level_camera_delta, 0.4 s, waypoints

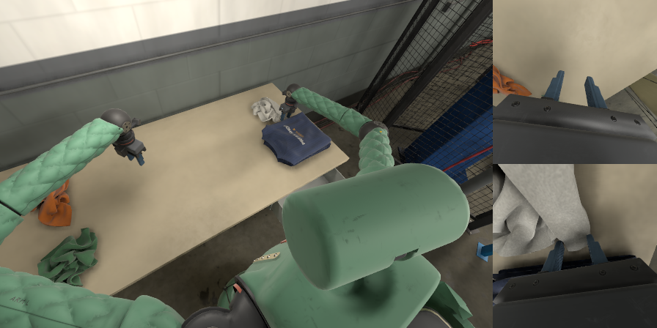R 344 1010 1076, 0 100 1, 83 0 56, 44. L -371 765 521, 0 100 0, 90 0 -43, 40. Base. Camera 1828, 7 82 57, 100 -9 0

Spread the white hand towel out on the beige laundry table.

R500503500 B500500500
